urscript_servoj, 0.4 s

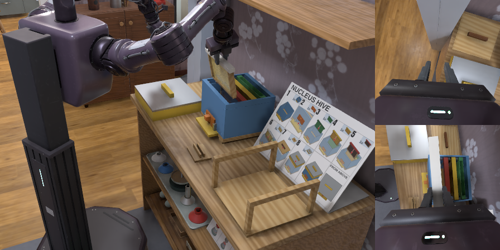R joints 36 119 -19 117 -64 35 61, 418 -411 349, 41 24 -88, 80 -55 23, 23. L joints 114 17 -120 68 -56 16 127, 688 91 236, 38 -14 -92, -34 -94 0, 34. Torso joints 739. Base. Camera -763 -1086 900, 69 49 -53, 58 -82 1
servoj([0.6306, 2.0753, -0.3379, 2.0369, -1.1133, 0.6059, 1.0569]) # right
rq_move(201) # right
servoj([1.9889, 0.2958, -2.0913, 1.1903, -0.9806, 0.2852, 2.2183]) # left
rq_move(177) # left
set_torso([0.739])
set_base([0.000, 0.000, 0.0000])

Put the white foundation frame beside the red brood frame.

servoj([0.5021, 2.0152, -0.2019, 2.0526, -1.0968, 0.5248, 1.1411]) # right
rq_move(254) # right
servoj([1.9904, 0.2976, -2.0902, 1.1945, -0.9812, 0.2838, 2.2199]) # left
set_base([0.000, 0.000, 0.0002])
